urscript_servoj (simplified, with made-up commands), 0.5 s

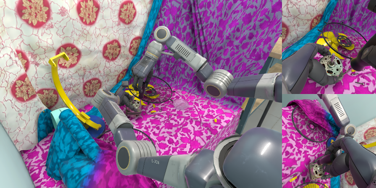R joints 0 72 -18 47 56 -100 -73, 611 -27 190, 14 3 -99, -13 99 1, 25, tips 15 25 124, 24 65 125, 6 66 125, -10 43 56, -22 41 51. L joints 3 63 -33 28 77 -60 -14, 675 -16 61, -28 -59 -76, -91 42 0, 68, tips 15 -6 125, 24 -88 126, 6 -89 126, -11 -43 56, -22 -42 51. Torso joints 479. Camera 73 441 675, 61 -52 -59, -66 -75 -2
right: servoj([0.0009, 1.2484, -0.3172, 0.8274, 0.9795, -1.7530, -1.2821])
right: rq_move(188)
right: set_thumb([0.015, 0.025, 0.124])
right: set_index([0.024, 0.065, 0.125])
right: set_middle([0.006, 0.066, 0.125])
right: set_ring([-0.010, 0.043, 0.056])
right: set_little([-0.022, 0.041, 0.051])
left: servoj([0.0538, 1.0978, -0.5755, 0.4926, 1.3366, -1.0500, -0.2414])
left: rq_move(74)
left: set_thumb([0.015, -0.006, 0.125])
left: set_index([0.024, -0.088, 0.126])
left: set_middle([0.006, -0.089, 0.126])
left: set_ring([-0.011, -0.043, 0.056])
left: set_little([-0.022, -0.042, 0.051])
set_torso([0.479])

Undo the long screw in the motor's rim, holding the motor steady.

right: rq_move(131)
right: set_thumb([0.015, 0.016, 0.125])
right: set_index([0.024, 0.077, 0.126])
right: set_middle([0.006, 0.078, 0.125])
right: set_ring([-0.010, 0.040, 0.062])
right: set_little([-0.021, 0.039, 0.056])
left: servoj([0.0533, 1.0993, -0.5754, 0.4901, 1.3370, -1.0511, -0.2437])
left: rq_move(113)
left: set_thumb([0.018, -0.049, 0.116])
left: set_index([0.023, -0.068, 0.124])
left: set_middle([0.006, -0.066, 0.121])
left: set_little([-0.021, -0.041, 0.051])
